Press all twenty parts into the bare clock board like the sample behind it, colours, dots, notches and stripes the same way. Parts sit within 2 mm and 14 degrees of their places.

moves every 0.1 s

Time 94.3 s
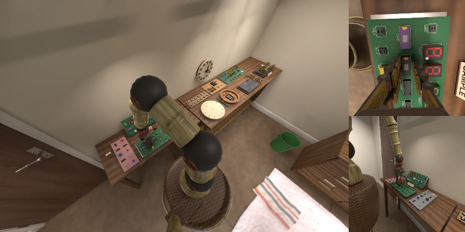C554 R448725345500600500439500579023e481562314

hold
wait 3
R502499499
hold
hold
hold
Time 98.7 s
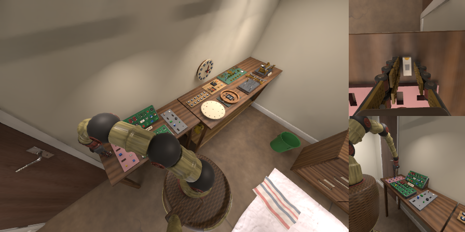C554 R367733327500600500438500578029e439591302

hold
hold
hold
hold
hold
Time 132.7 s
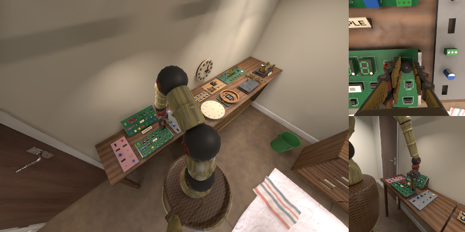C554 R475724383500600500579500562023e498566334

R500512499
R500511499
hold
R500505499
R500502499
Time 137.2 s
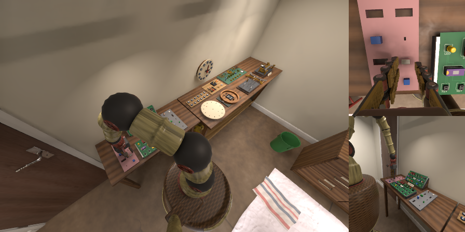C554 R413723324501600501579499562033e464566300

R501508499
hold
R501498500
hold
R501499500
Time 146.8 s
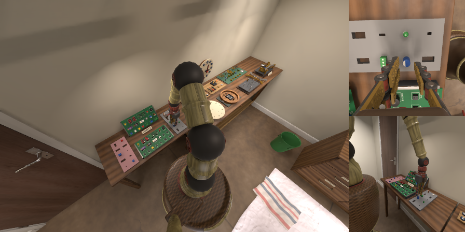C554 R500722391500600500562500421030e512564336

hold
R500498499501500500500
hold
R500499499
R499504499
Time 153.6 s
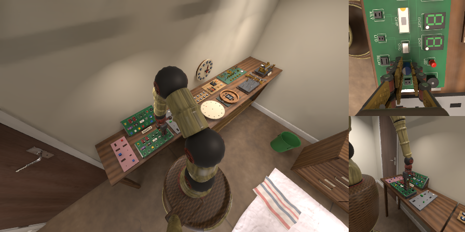C554 R476725368500600500440500580016e496562328

R500500500
R500499500
hold
hold
R501498499
hold
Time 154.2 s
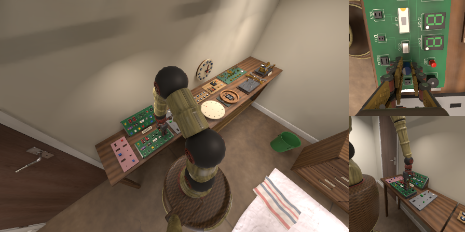C554 R476725367500600500440500580016e497562326

R501498499500500500500
hold
R501498499500500500510
R501498499500500500508
hold
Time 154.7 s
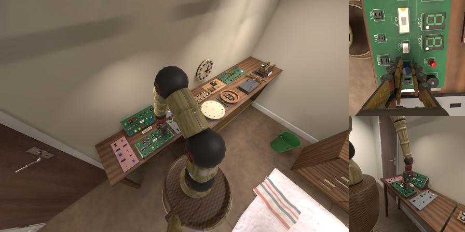C554 R476725366500600500440500580017e498562326

hold
hold
hold
hold
hold
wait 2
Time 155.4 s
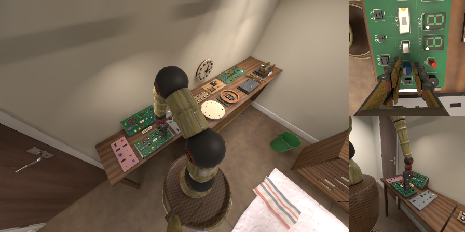C554 R476725366500600500440500580024e498561326

R500487500
R500476501500501500500
R500471510501508500500
R500475520500516500506
R499482536500525500500
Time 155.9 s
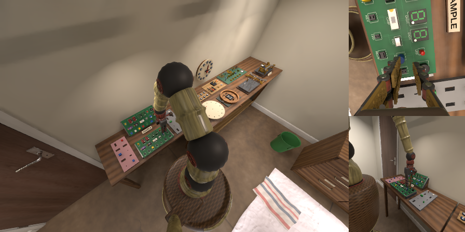C554 R476714373500600500453500588024e500556323

R499489548500533500500
R500495554500540500500
R500497556500544501500
R500498556500546501500
R500499555501546500500
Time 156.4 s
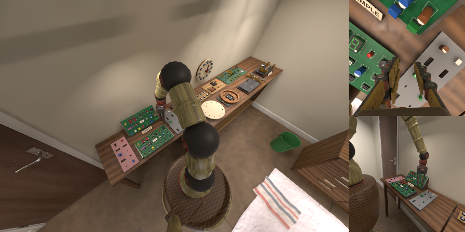C554 R476712401500600499527501596030e501563335

R499501553501542500500
R498505548501538500500
R499512538501531500500
R500517528501523500500
R500518515501515500500
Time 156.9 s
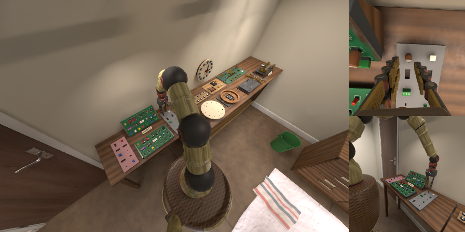C554 R475719422500600499575501566030e500576349

R500514506501509500500
R500507499501504500500
R500501498
R500498498501500500500
hold
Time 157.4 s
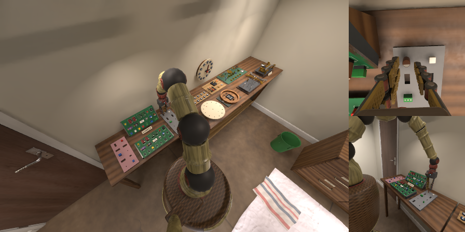C554 R475722423500600500579500561030e499579352

R499499499
R499503499
R500508499
R500512499
R500513499
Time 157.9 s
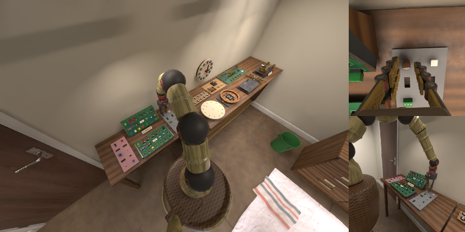C554 R475726423500600500579500562030e499582353

R500512499
R500509498
R500504499
R500501499
hold
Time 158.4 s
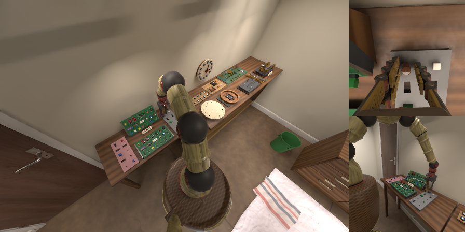C554 R475730423500600500579500562030e498585355

R500499498
R500499498500500500479
hold
R500498499
hold
hold
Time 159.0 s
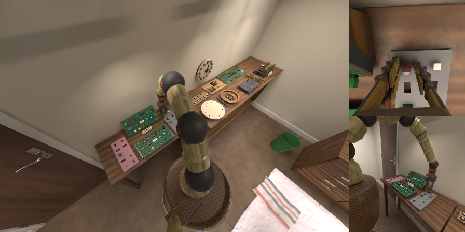C554 R475731423500600500579500562028e498585355

hold
hold
hold
hold
hold
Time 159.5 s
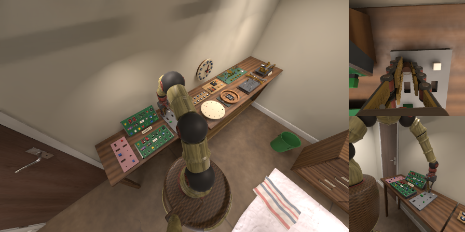C554 R475731423500600500579500562016e498585355

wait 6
R500498498
hold
hold
hold
R500493499
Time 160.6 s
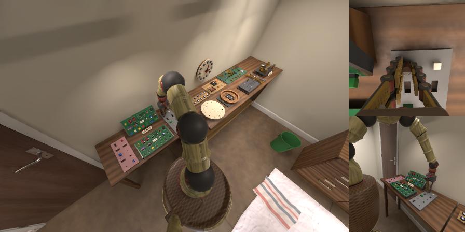C554 R475731423500600500579500562016e498585355

R500487498
R501480495
R502476490
R503477480
R505480470
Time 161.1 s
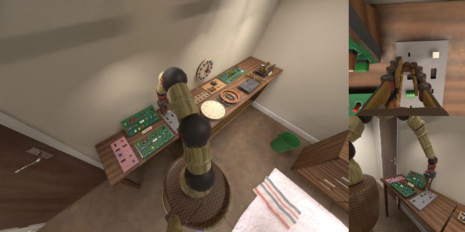C554 R476721417500600500579500562016e500577349

R507487459
R509492452500500500500
R510496448
R510498447
R510499447
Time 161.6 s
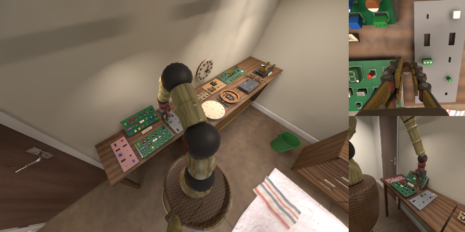C554 R480718395500600501579500562016e502565336

R510500449
R509501454
R507503461
R505506474
R503507487
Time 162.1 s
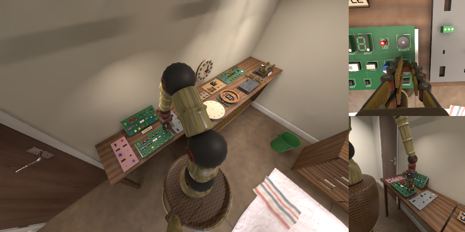C554 R484721374500600501579500561016e503559327

R502505494
hold
R501499499
hold
hold
hold
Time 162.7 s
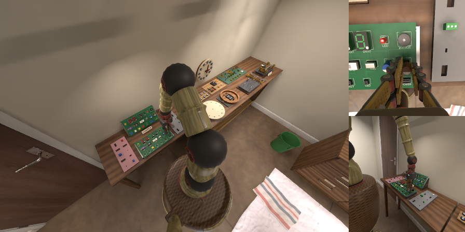C554 R484722373500600500579500562016e503560327

hold
R500499500
hold
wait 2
R501500500500502500500
R501502500500503500500
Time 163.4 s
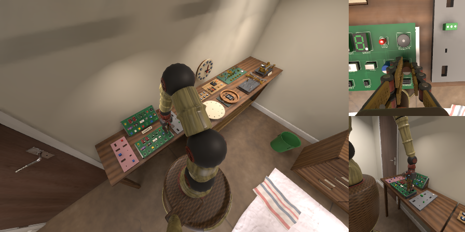C554 R484722373500600500580500560016e503560328

R500503500
R500503499
R500504499
R500507500
R500509500
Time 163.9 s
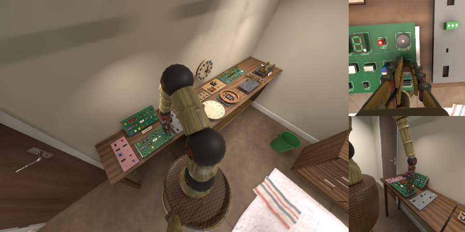C554 R484724374500600500580500559016e502562330

R500511500
R500510500
hold
R500505500
R500502500
R500500500
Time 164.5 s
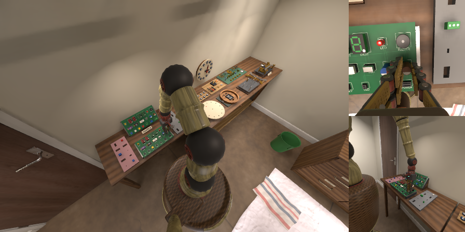C554 R484725374500600500581500559016e501563331

R500499500
hold
hold
R501498499500500500500
hold
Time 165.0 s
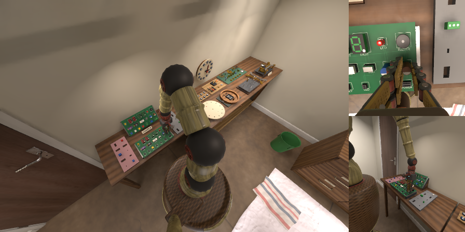C554 R484725373500600499581500559016e502562330

hold
hold
R501498499500500500510
R501498499500500500509
hold
hold
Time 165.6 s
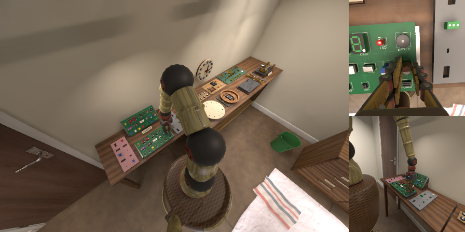C554 R484725373500600499581500559023e502562329

hold
R500499499
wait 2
R500487500
R499475499
R494467494501500501500
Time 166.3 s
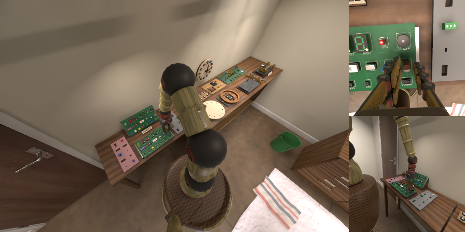C554 R484720373500600500581500559025e503559326

R487469485501500500504
R475476475500500500500
R466485467
R461493462499499500500
R460497461
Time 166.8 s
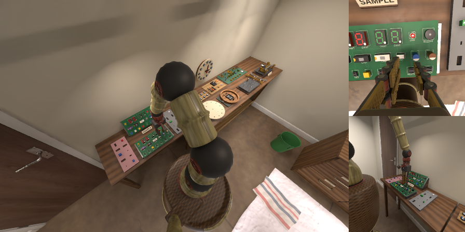C554 R470710360500600501580499560029e499552314

R461499461
R462499460
R461499460
R461499461499499501500
R461500461
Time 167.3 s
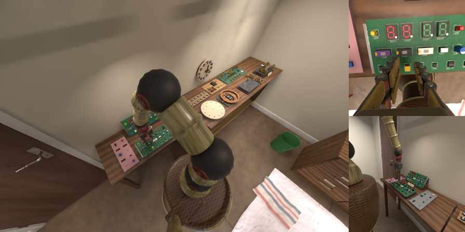C554 R450710340501600501580499560029e490551304

R461500461
R461501461
R462503462
R464510464
R468517467499499501500
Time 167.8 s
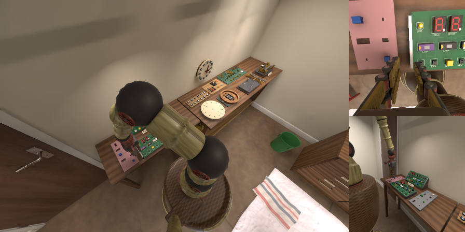C554 R429712321501600501579499561029e478554296

R475524474
R483528483
R492526491
R498519496
R501509499
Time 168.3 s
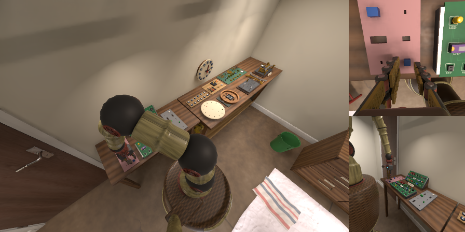C554 R421724313501600500579499561029e467563295

R502502500
hold
hold
R501499500
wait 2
R502499500
hold
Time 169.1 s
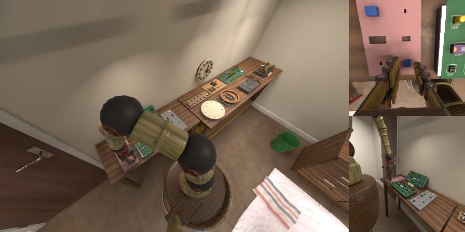C554 R421725313500600500579500561029e466563295

hold
hold
R502501500
R502504500
R502507500
R501508500
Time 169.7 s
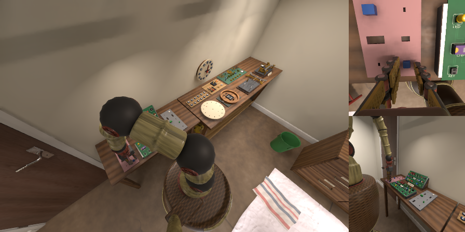C554 R422728313501600500579499561029e465565296

R501507500
R501505500500500501500
R501502500
hold
R501499500
R501499500500500500480
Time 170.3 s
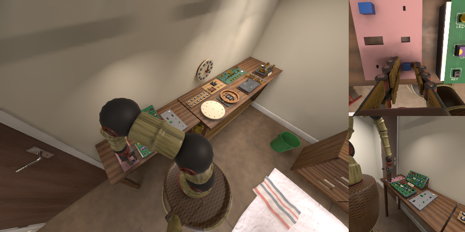C554 R422731313500600500579500561029e463567297

hold
hold
hold
hold
hold
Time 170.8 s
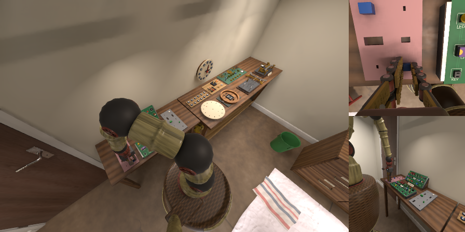C554 R421731313500600500579500561016e463567297

hold
hold
hold
hold
hold
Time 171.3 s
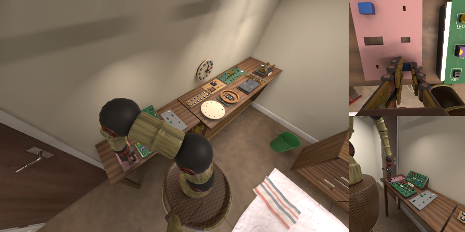C554 R421731313500600500579500561015e463567297

hold
R501494500
R502488500
R504480501
R507476503
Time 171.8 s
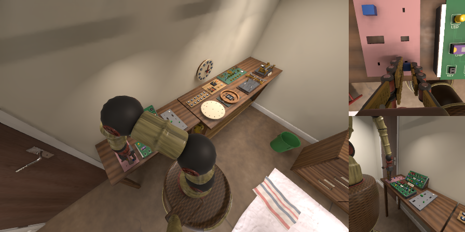C554 R422727313500600500579500561015e466564296

R512477506
R518482510
R525488514
R529493518
R533498520
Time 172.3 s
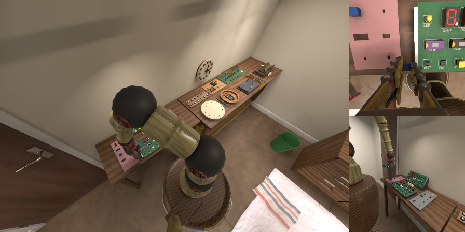C554 R433719320500600500579501561015e476557298

R534502519
R525506514
R515508508
R506506503
hold
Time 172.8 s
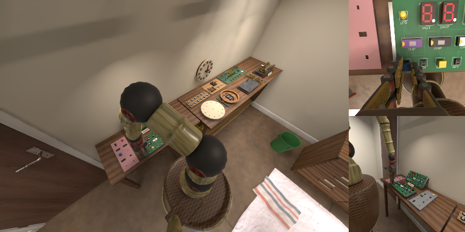C554 R442722325500600500579500561015e478558302

hold
hold
hold
hold
R501500500
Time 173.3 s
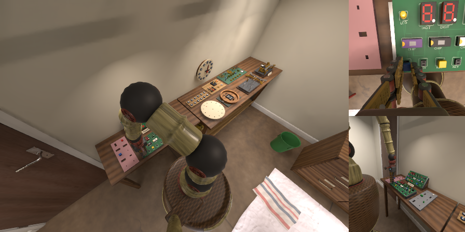C554 R442722325500600500579500561015e479558302

R501502500
R501503500
R501503500
R501504500
R501507500
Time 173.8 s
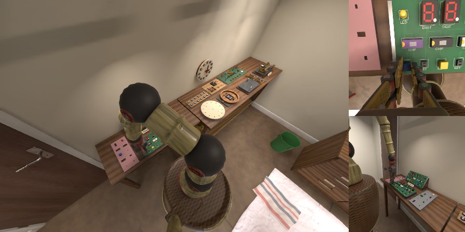C554 R442724325500600500579500561015e477559303

R501509500
R501510500
hold
hold
R501505500
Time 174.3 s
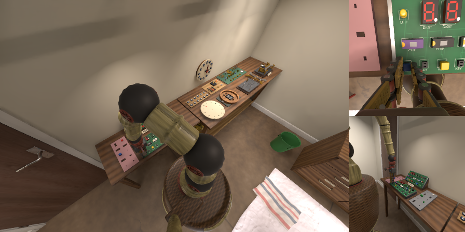C554 R441725326500600500579500561015e475560304

R502502500
R502501500
R501500500
R501499500
hold
hold
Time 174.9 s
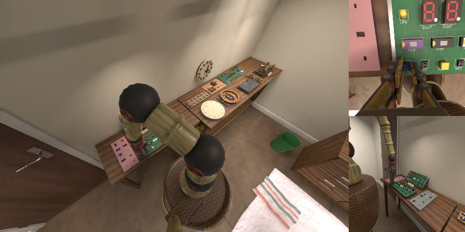C554 R442725325500600500579500561015e477560303

R501499500500500500510
R501499500500500500507
hold
hold
R502499500
hold
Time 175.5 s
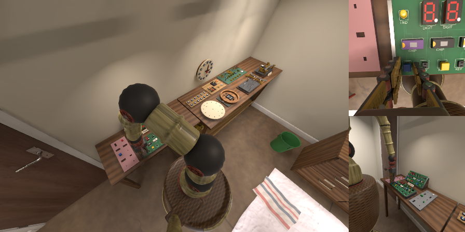C554 R442725325500600500579500561022e477560303

hold
hold
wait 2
R501493500
R502486501
R505480508
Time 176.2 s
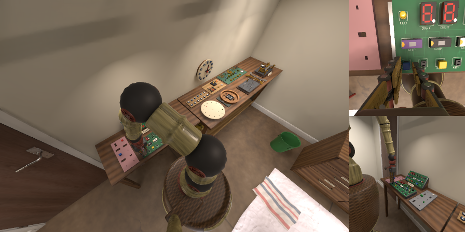C554 R442722326500600500579500561022e478558302

R509478517500500500506
R514482532
R519488545
R522495551
R523498552
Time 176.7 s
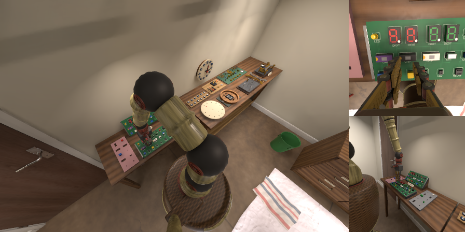C554 R450716346500600499579501561027e486555309

R523499551
R523498551
R523498552
R523499552
R522499552
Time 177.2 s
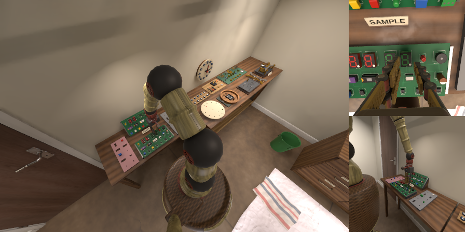C554 R462716372500600499579501561028e492559323

R523499552
R523499552
R522499552
R522499551
R522499551
